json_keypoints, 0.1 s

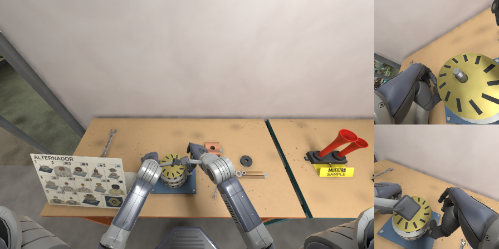R 420 -3 197, 5 40 -91, 100 1 6, 33, tips 16 14 110, 15 80 110, 7 43 74, -10 40 66, -21 39 59. L 420 146 117, 0 0 -100, -95 -31 0, 0, tips 18 -36 106, 19 -55 109, 6 -44 66, -10 -42 58, -22 -41 53. Base. Head 0 50. Camera 112 -3 810, 64 0 -77, 0 -100 0
{"right": {"points": [413.7, -51.4, 306.6, 393.0, -3.1, 195.5, 446.1, -2.7, 198.5], "thumb": [15.6, 13.6, 109.5], "index": [15.2, 80.1, 110.2], "middle": [6.5, 43.3, 74.0], "ring": [-9.6, 40.4, 65.9], "little": [-21.5, 39.0, 59.4]}, "left": {"points": [419.9, 146.3, 237.4, 410.8, 143.1, 117.4, 429.8, 149.4, 117.5], "thumb": [18.2, -35.8, 106.4], "index": [18.7, -54.7, 108.7], "middle": [6.1, -44.0, 65.7], "ring": [-9.7, -41.9, 58.5], "little": [-21.8, -41.0, 53.4]}, "base": [0.0, 0.0, 0.000], "head": [0.001, 0.872]}

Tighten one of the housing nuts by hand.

{"right": {"points": [413.2, -50.4, 306.8, 392.6, -2.3, 195.6, 445.7, -1.9, 198.7], "thumb": [16.3, 13.1, 109.3], "index": [14.9, 80.0, 110.2], "middle": [6.6, 43.3, 74.1], "ring": [-9.6, 40.4, 66.1], "little": [-21.2, 39.0, 59.8]}, "left": {"points": [417.6, 152.5, 237.2, 408.1, 149.9, 117.2, 427.0, 156.3, 117.2], "thumb": [20.0, -52.9, 95.4], "index": [22.6, -37.8, 95.7], "middle": [6.0, -44.0, 65.5], "ring": [-9.8, -42.1, 59.1], "little": [-20.8, -41.0, 52.4]}}
